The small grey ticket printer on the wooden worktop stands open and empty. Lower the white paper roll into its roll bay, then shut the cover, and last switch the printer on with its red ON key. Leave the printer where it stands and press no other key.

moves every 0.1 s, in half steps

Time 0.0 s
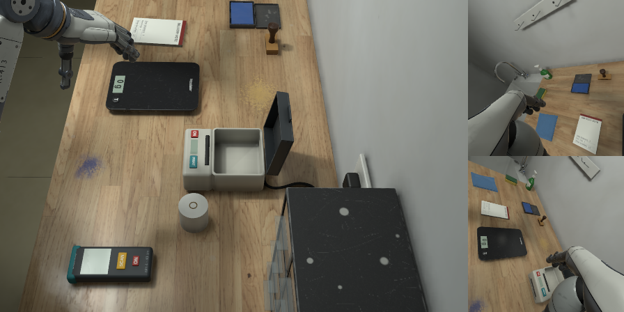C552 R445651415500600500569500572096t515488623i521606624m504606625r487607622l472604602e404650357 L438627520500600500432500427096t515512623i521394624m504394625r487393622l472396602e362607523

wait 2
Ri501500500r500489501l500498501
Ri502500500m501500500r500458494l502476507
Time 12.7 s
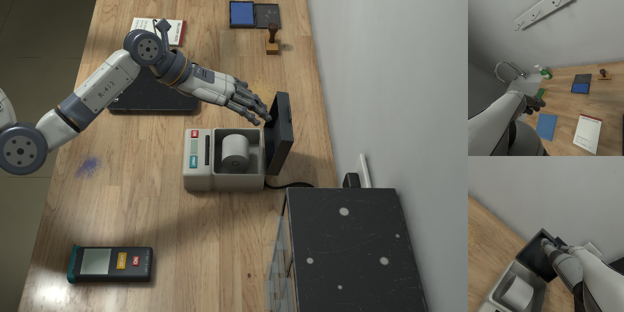C552 R499690422518598491598482503009t557592585i519617619m504616624r483625612l458612594e418668383 L438627520500600500432500427096t515512623i521394624m504394625r487393622l472396602e362607523

Rt474460505i495425515m502412466r507404475l518426491
Rt469459495i500447500m503448451r506432449l517435464
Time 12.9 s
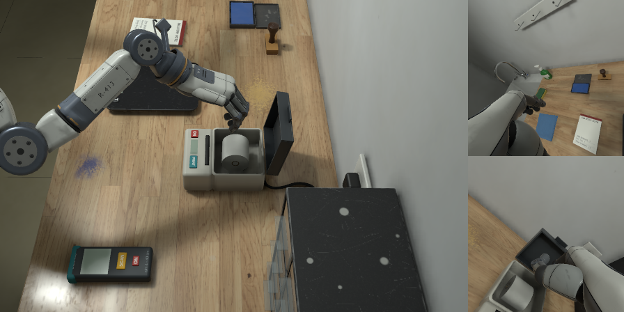C552 R499690422518598491598483503000t539567588i516564628m505549597r488550598l466551594e418668383 L438627520500600500432500427096t515512623i521394624m504394625r487393622l472396602e362607523

Rt478471492i501476496r503475459l517470461
Rt489486496i500491498
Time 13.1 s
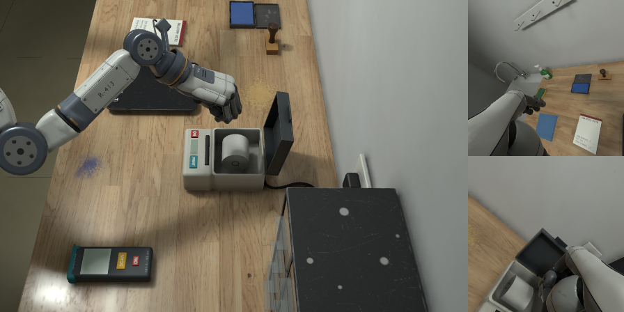C552 R499690422518598491598482503000t527550584i517552626m506544578r490540572l478539568e418668383 L438627520500600500432500427096t515512623i521394624m504394625r487393622l472396602e362607523

Rt495496498m500500496r500500494l501500493
R504498498t497497498i500497499l501500496
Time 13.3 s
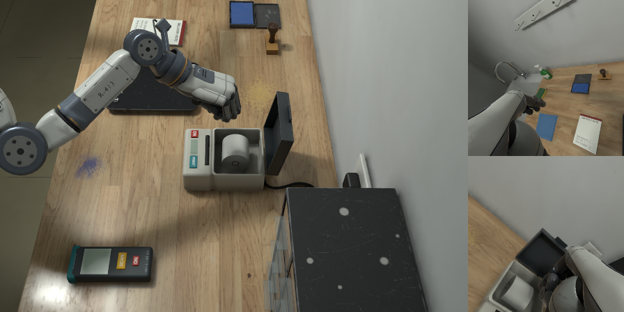C552 R499690422518598491598483503000t523546582i517550625m506543575r490540568l478539562e418668383 L438627520500600500432500427096t515512623i521394624m504394625r487393622l472396602e362607523

R517490499503502497500t498498499i500498500l500500497
R534478498504506493500t499498499
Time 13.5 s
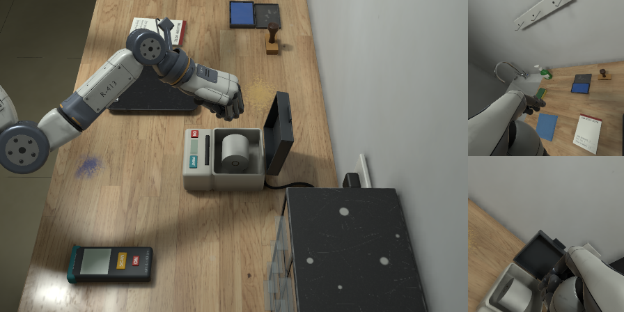C552 R502688422519598492598481502000t522545581i517549625m506544575r490540566l478539560e418667384 L438627520500600500432500427096t515512623i521394624m504394625r487393622l472396602e362607523

R555462496505510488500
R572452492506512487500
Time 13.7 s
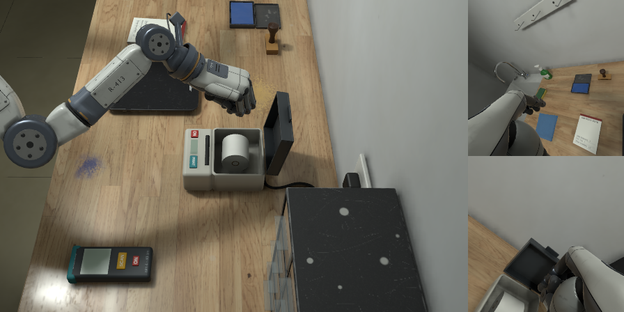C552 R507685422522597493598478499000t521544581i517547624m506544575r490540566l478539560e422666386 L438627520500600500432500427096t515512623i521394624m504394625r487393622l472396602e362607523

R582446490508514485500
R586450491508514483500
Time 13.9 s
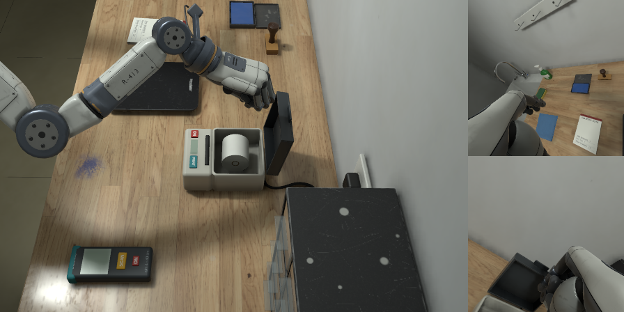C552 R516679421526596494596473493000t521544581i517547624m506544575r490540566l478539560e427663389 L438627520500600500432500427096t515512623i521394624m504394625r487393622l472396602e362607523

R588470495506514481500
R586496497503512481500
